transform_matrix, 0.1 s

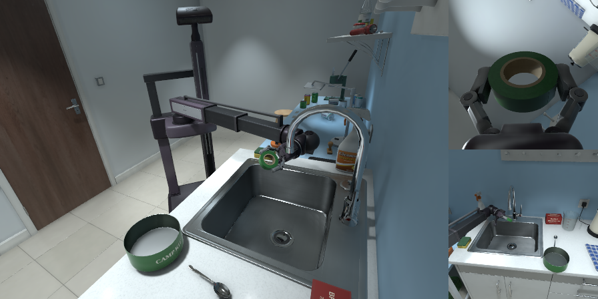R 954 201 163, 24 -97 -9, 73 24 -64, 61. Camera 1548 -78 525, -88 20 -43, 26 96 -8
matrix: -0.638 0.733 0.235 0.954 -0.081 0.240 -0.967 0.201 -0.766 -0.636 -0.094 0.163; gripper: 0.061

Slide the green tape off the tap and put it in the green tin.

matrix: -0.756 0.615 0.222 0.945 -0.093 0.235 -0.968 0.184 -0.648 -0.752 -0.121 0.157; gripper: 0.051
